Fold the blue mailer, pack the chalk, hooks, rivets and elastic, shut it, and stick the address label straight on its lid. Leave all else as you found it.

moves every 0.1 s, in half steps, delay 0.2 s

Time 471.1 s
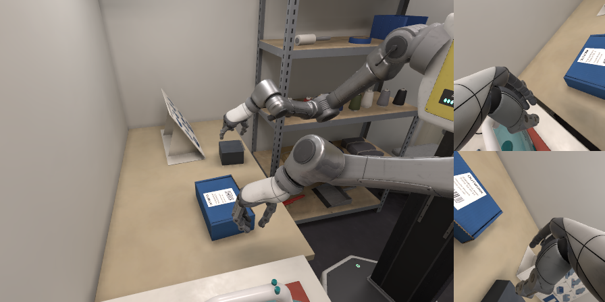C531 R506622480487591540405500468049t511506634i516596636m507547580r489543571e608604509 L517619359500600500599500485017t516466634i525433635m507433635r489433631e607540299

hold
hold
hold
hold
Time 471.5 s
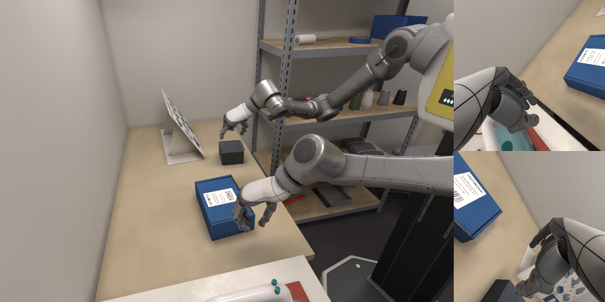C531 R506622481487591540405500468049t511506634i516596636m507547580r489543571e609604509 L517619359500600500599500485017t516466634i525433635m507433635r489433631e607540299

hold
hold
hold
hold
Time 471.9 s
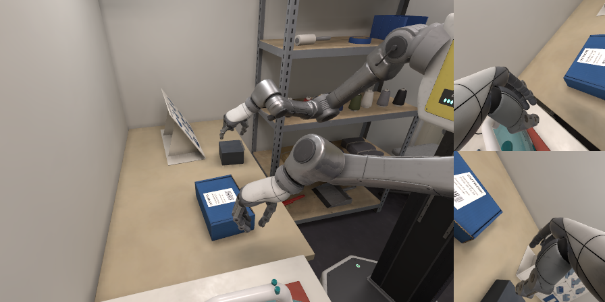C531 R506622480487591540405500468049t511506634i516596636m507547580r489543571e608604509 L517619359500600500599500485017t516466634i525433635m507433635r489433631e607540299

hold
hold
hold
hold
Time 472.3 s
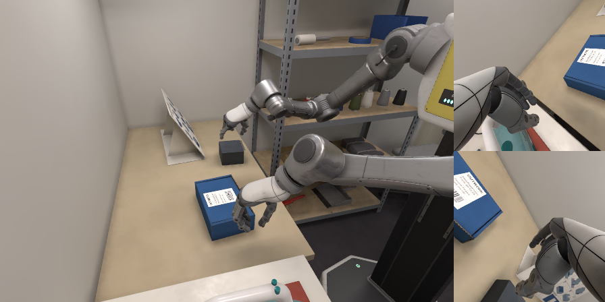C531 R506622480487591540405500468049t511506634i516596636m507547580r489543571e608604509 L517619359500600500599500485017t516466634i525433635m507433635r489433631e607540299

done
